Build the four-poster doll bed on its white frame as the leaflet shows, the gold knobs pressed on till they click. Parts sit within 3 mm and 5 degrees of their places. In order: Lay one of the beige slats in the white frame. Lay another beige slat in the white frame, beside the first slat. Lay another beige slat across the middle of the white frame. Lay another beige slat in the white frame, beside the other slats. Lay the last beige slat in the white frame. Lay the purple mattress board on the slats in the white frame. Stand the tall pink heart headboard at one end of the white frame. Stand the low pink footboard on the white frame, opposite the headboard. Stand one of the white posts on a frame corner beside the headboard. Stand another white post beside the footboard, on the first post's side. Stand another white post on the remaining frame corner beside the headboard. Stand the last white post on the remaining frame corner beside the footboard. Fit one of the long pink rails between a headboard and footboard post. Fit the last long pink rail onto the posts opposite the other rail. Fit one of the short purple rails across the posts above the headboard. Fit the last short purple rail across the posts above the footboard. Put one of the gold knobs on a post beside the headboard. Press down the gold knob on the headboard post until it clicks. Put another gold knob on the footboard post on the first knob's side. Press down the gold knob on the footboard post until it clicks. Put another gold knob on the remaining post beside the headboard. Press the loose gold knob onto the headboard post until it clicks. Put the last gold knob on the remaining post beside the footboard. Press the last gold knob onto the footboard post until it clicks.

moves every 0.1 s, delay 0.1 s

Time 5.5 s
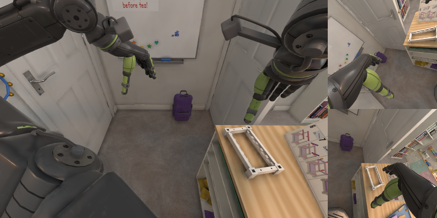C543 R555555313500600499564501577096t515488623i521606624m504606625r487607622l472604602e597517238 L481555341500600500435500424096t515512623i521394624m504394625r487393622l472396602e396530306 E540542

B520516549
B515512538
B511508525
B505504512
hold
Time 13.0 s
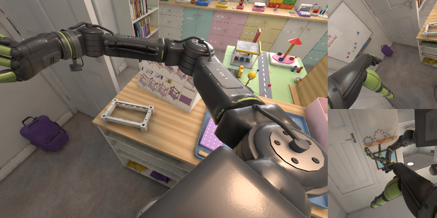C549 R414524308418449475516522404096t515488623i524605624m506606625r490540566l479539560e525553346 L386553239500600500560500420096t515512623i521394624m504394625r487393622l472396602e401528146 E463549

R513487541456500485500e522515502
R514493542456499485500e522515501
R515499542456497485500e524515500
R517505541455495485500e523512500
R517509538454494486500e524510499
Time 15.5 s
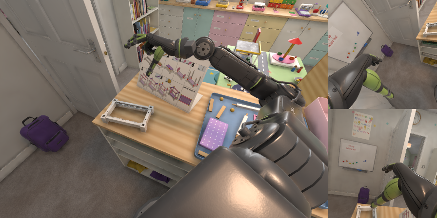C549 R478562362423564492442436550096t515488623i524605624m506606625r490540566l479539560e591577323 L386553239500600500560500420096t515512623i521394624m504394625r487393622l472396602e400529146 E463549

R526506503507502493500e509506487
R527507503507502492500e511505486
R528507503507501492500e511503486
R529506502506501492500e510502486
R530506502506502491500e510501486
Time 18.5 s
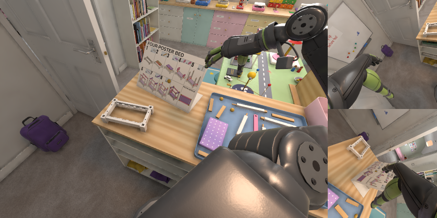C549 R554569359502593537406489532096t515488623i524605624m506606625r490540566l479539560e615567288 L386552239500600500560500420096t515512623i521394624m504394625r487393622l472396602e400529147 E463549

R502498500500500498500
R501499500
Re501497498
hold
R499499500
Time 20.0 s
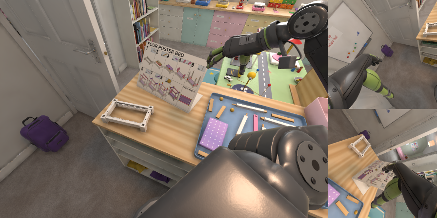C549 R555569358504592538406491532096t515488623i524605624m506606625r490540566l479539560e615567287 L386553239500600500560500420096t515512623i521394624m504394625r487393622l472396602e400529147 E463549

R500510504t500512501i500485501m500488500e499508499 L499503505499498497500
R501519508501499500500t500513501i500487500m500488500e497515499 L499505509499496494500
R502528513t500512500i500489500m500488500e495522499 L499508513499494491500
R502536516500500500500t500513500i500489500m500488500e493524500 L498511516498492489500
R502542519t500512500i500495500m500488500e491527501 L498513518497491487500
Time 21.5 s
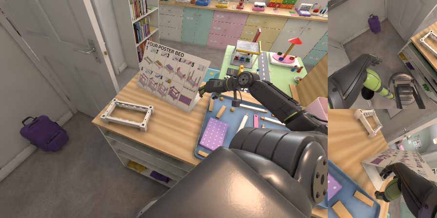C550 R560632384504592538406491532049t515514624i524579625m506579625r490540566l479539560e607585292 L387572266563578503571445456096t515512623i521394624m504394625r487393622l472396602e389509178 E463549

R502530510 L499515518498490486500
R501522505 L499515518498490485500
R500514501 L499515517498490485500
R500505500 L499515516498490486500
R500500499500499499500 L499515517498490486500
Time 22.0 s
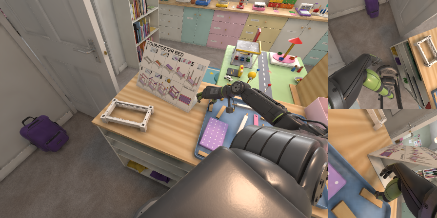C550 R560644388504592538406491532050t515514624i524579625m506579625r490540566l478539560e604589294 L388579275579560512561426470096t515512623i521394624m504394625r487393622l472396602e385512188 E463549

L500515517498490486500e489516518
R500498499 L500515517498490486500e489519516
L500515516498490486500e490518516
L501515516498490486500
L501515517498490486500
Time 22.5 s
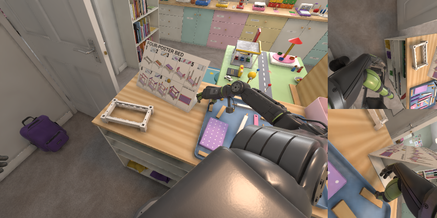C550 R560644388504592538405492531050t515514624i524579625m506579625r490540566l478539560e604589294 L389588287590535527540410485096t515512623i521394624m504394625r487393622l472396602e378522201 E463549

L501514516498490487500
L500512514498491489500
L500510510498493491500e495516509
L501507507499495493500e496515503
L500504504499497495500e497512503
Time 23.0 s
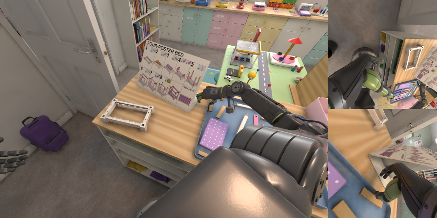C550 R560644388504592538405492531050t515514624i524579625m506579625r490540566l478539560e604589294 L389593295590520538524403493096t515512623i521394624m504394625r487393622l472396602e376529207 E463549

L500501501e499505501
hold
hold
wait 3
R501498498 L500498498
hold
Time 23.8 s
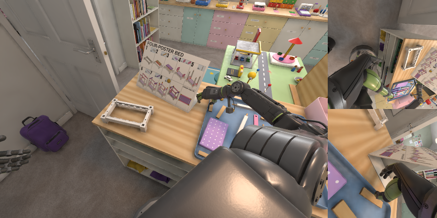C550 R560644388504592538405492531050t515514624i524579625m506579625r490540566l478539560e604589294 L389594296590517539521402494096t515512623i521394624m504394625r487393622l472396602e375532207 E463549

R500498498 L500499498
hold
hold
R505495502500501500500
R510492505
R511494506
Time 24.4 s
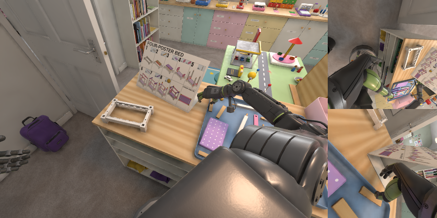C550 R563642389505592538406492532050t515514624i524579625m506579625r490540566l478539560e605588294 L389594296590517539521402494096t515512623i521394624m504394625r487393622l472396602e375532207 E463549

R509498505
R505499502
R502499500
hold
hold
R500502499501501500500
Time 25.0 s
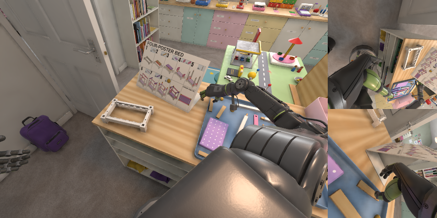C550 R565642390505592538406492532050t515514624i524579625m506579625r490540566l478539560e604588295 L389594296590517539521402494096t515512623i521394624m504394625r487393622l472396602e375532207 E463549

R500507499
R500509499
R500508499
R500507499
R500505499
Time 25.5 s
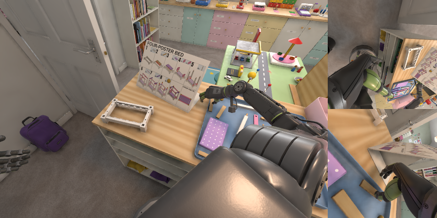C550 R565646390505592538406491533050t515514624i524579625m506579625r490540566l478539560e603591295 L389594296590517539521402494096t515512623i521394624m504394625r487393622l472396602e375532207 E463549

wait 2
L500499499
hold
Rt502500500
hold
R501501498
R505501497
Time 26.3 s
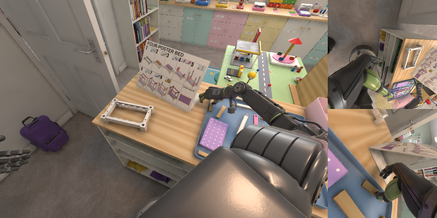C550 R565647391505592539406492533050t514514624i524579625m506579625r490540566l478539560e603591295 L389594296590517539521402494096t515512623i521394624m504394625r487393622l472396602e375532207 E463549

R508501496
R510501495t502500500
R510499495
R510498495t499500500
R510498496t499500500
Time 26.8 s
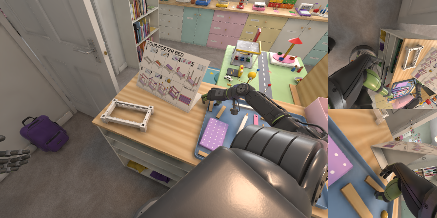C550 R569648389505592539406491533050t516514624i524579625m506579625r490540566l478539560e603592293 L389594295590517539521402494096t515512623i521394624m504394625r487393622l472396602e375532207 E463549

R509499496
R509499496
R510499496
R510498496
R510498495e503497497
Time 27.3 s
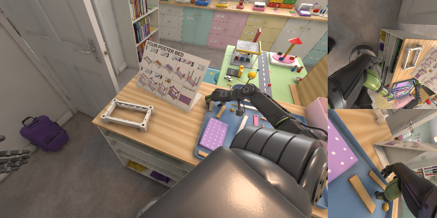C550 R575648387505592539406491533051t515514624i524581625m506580626r490540566l478539560e604592290 L389594296590517539521402494096t515512623i521394624m504394625r487393622l472396602e375532207 E463549

R510499495e503497497
R510499495i500498500
R509499496
R502498498i500497500
R495498501m501499499
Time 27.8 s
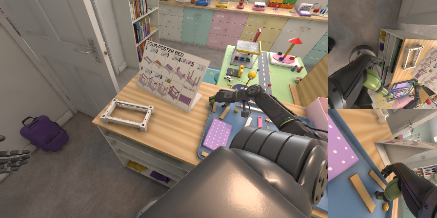C550 R580648385505592539406491533051t515514624i524581625m506580626r490540566l478539560e605591289 L389594295590517539521402494096t515512623i521394624m504394625r487393622l472396602e375532207 E463549

R492499502
R491498502
R491498502i500501500
R492498502m499500501
R495495500
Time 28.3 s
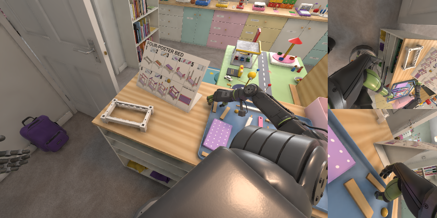C550 R575648387505592539406492533049t515514624i524578625m507579625r490540566l478539560e604591291 L389594296590517539521402494096t515512623i521394624m504394625r487393622l472396602e375532207 E463549

R498492499499500501500t500506500i500495500m500495500
R502488496498500501500t500510500m500495500
R504486494496500500500t500505500i500495500m500495500
R504490494491500501500t500504500i500495500m500495500
R505495494487499502500t500503500i500495500m500495500
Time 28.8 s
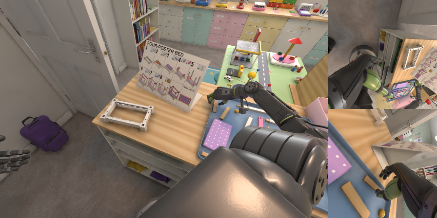C550 R575643386504593535406492533038t515521624i524574625m506574625r490540566l478539560e606589291 L389594295590517539521402494096t515512623i521394624m504394625r487393622l472396602e375532207 E463549

R506498494485499501500t500506499i499497499m500497499r500500499l500500499
R506498494485500501500t500502500i500498500m500498500
R505498494486500501500t500507499i500495499m500496499
R504498494488500501500t500498500i500501500m500501500l501500500
R504498494492500501500t500499500i500501500m500500501
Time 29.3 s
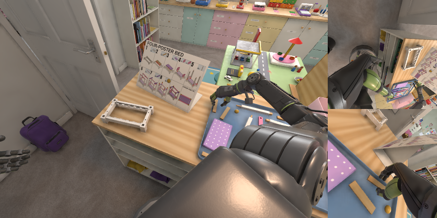C550 R578643382501600508406499533026t515527624i524567625m506568625r490540566l478539559e605581301 L389594295590517539521402494096t515512623i521394624m504394625r487393622l472396602e375532207 E463549

R504499494495499501500m500501501r500500501
hold
R501498498499500500500
R500498499e501495502
hold
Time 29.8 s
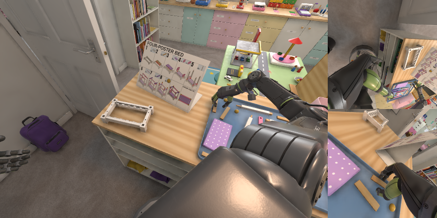C550 R579643380500600500406500533029t515525624i524570625m506569626r490540566l479539559e605581302 L389594295590517539521402494096t515512623i521394624m504394625r487393622l472396602e375532207 E463549

hold
R506499494
R514498490500501500500
R522497485500504500500
R528497480500507500500
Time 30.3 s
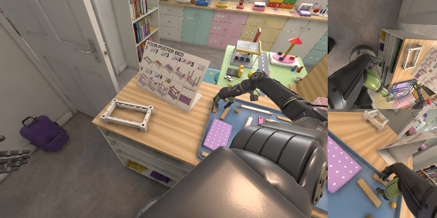C550 R582643378500600500406500533029t515525624i524570625m506569626r490540566l479539559e606580300 L389594295590517539521402494096t515512623i521394624m504394625r487393622l472396602e375532207 E463549

R534497477500511500500
R536496476500515500500
R535496476500517500500
R535496477500517500500e504508467
R535497477500517499500e500512470
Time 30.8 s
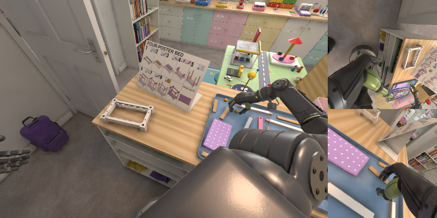C550 R602641366500600501418499557029t515525624i524570625m506569626r490540566l479539559e611584280 L389594296590517539521402494096t515512623i521394624m504394625r487393622l472396602e375532207 E463549

R534497477500517499500e497515472
R534497477500517500500e497511474
R534497477499517500500e497508477
R534496477499517500500e495509480
R534497477500517500500
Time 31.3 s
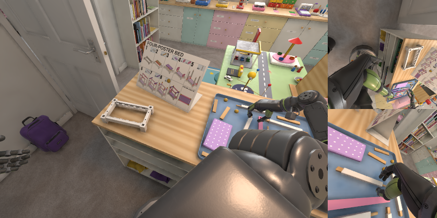C550 R622640353500600500440500580029t515525624i524570625m506569626r490540566l479539559e609590267 L389594296590517539521402494096t515512623i521394624m504394625r487393622l472396602e375532207 E463549

R535497477500517499500
R535497477500517499500e495507486
R536498477500516500500e494508489
R536500477500515500500
R534502478499510499500
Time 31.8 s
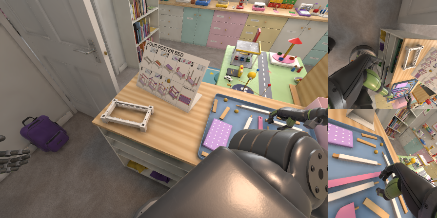C549 R639639342500600501466499594029t515525624i524570625m506569626r490540566l479539559e607593260 L389594296590517539521402494096t515512623i521394624m504394625r487393622l472396602e375532208 E463549

R529505480500505499500
R519508487500502500500
R510510493
R503506498500500499500
R500501500
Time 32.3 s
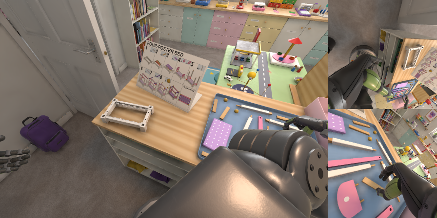C549 R653643333499600500476500597029t515525624i524570625m506569626r490540566l479539559e607591260 L389593296590517539521402494096t515512623i521394624m504394625r487393622l472396602e375532208 E463549

hold
hold
hold
R499501497
R499504495
R499506496
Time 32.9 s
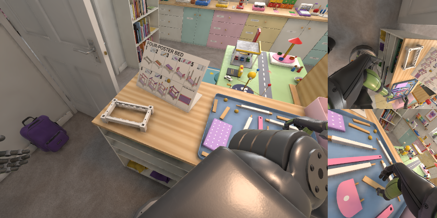C549 R653644333500600500476500597029t515525624i524570625m506569626r490540566l479539559e607592260 L389593296590517539521402494096t515512623i521394624m504394625r487393622l472396602e375532207 E463549

R499507498
R500508499
R500509500
R499507500
R499505499
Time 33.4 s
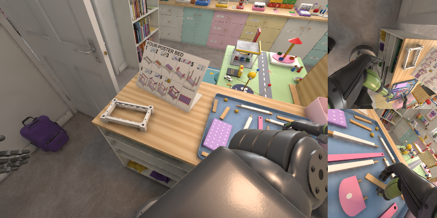C549 R653648332500600500476500597029t515525624i524570625m506569626r490540566l479539559e606594261 L389593296590517539521402494096t515512623i521394624m504394625r487393622l472396602e375532207 E463549

hold
hold
Rm500501500
hold
R500500500
R500501500
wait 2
Rt500503500i500496500m500496500
hold
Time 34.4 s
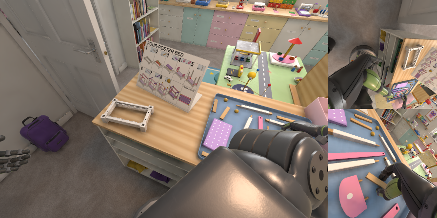C549 R653650332500600501476500597029t515525624i524569625m506569625r490540566l479539559e606594261 L389594296590517539521402494096t515512623i521394624m504394625r487393622l472396602e375532208 E463549

Rm500495500
Rt500503500i500495500m500495500
Rm500495500
Rt500503500i500495500m500495500
Rt500503500i500495500m500495500
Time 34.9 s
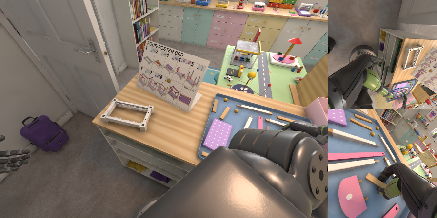C549 R653650332500600501476499597019t515529624i524564625m506561625r490540566l479539559e606594261 L389594296590517539521402494096t515512623i521394624m504394625r487393622l472396602e375532208 E463549

Rt500499500i500495500m500501500
Ri500495500
Rt500502499i499499499m500498499
Rt500508499i499498499m500495499r500500498l500500499
Rt501513497i499496498m500493498r500500497l500500497
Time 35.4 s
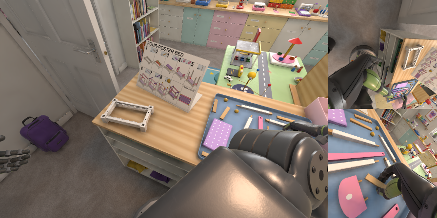C549 R653650332500600501476499597018t515528624i524561625m506561625r490540566l479539559e606594261 L389594296590517539521402494096t515512623i521394624m504394625r487393622l472396602e375532208 E463549

Rt501513497i499495499
Rr500500497
R499500500m499494498r500500497l501501498
R496493500l501501498
R492485501r500500497l501501498
R479481503r500500497l500500498
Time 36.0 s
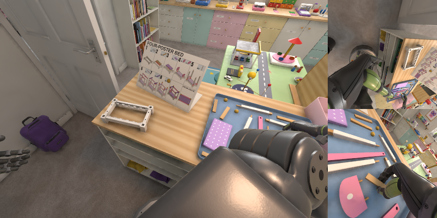C550 R652648332500600500476500597016t515530624i523561626m506560626r490540561l479540555e606594259 L389593296590517539521402494096t515512623i521394624m504394625r487393622l472396602e375532207 E463549

R465481504
R454486506500498501500r500501497l500500498
R449491507500495501500
R447494508501494501500
R446496508501492501500m500494497r499501499l500501499
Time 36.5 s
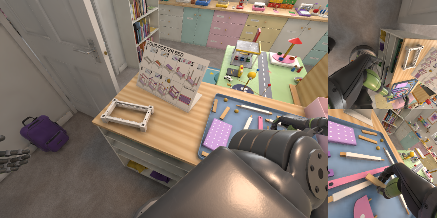C549 R633641335500600500473500596016t515530624i523561626m506560626r491541558l479540552e602597250 L389593296590517539521402494096t515512623i521394624m504394625r487393622l472396602e375532208 E463549

R446497508501490501500
R446497507501489501500
R447497507502489501500r500501499l500501499
R447497508502489501500
R447497508501489501500
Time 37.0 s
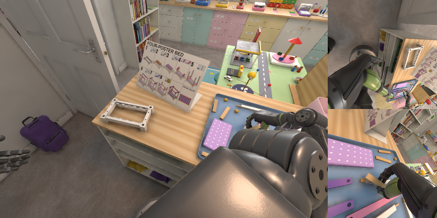C549 R604640339500600502456498590016t515530624i523561626m506560625r490542557l478541551e598601247 L389594296590517539521402494096t515512623i521394624m504394625r487393622l472396602e375532208 E463549

R447497507501488501500
R447497507501488501500
R446497508501489501500
R447496508502489501500
R447496507502489501500
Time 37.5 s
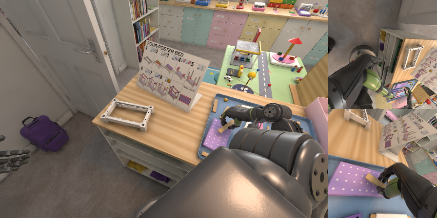C549 R574639344498600504438496578016t515530624i523561626m506560625r490542556l478542551e596605252 L389594296590517539521402494096t515512623i521394624m504394625r487393622l472396602e375532207 E463549

R447497507501488501500
R447497507501488501500
R447497507502489501500
R447497507502489501500
R448496507501489501500
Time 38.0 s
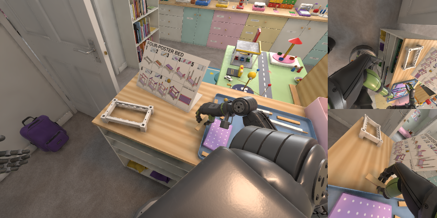C550 R545637348496600506422493563016t515530624i523561626m506560625r490542556l478542551e595609266 L389594296590517539521402494096t515512623i521394624m504394625r487393622l472396602e375532207 E463549

R448496507501489500500
R448497507502489501500
R447497507502488501500t500511497r500501500e478508538
R447496507501488501500
R448496507501489501500
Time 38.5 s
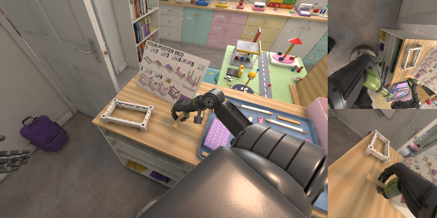C550 R515636353494600507411492544016t515530624i523561626m506560625r490542556l478542551e587612287 L389594296590517539521402494096t515512623i521394624m504394625r487393622l472396602e375532207 E463549

R448497507502490501500
R447496507502491501500
R447497507501493501500
R448498507501495501500e454508521
R452499506500497501500
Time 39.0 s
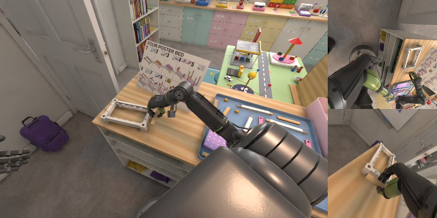C550 R483635357493599508404491526016t515530624i523561626m506560625r490543556l478542551e564616308 L389594295590517539521402494096t515512623i521394624m504394625r487393622l472396602e376532207 E463549

R459501505500498501500
R471502503
R483502501
R493501500
R499499500
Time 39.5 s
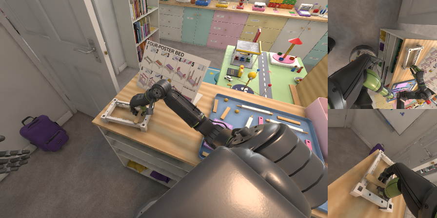C550 R466636360492599507403490524016t515530624i523561626m506560625r490543556l478542551e551617312 L389594295590517539521402494096t515512623i521394624m504394625r487393622l472396602e376531207 E463549

hold
R501499500
hold
R502500503500499501500
R504500506
R505500508500499500500
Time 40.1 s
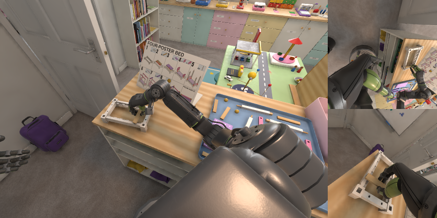C550 R466636360491599507403489523016t515530624i523561626m506560625r490543556l478542551e551617312 L389594295590517539521402494096t515512623i521394624m504394625r487393622l472396602e376531207 E463549

R504500507499498500500
hold
hold
hold
R501501499
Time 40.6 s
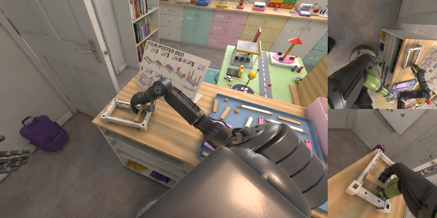C550 R467637363491599506403490521016t515530624i523561626m506560625r490543556l478542551e552615314 L389594295590517539521402494096t515512623i521394624m504394625r487393622l472396602e376531207 E463549

R501504500
R501504500
R500502499
R500501498
R501501498
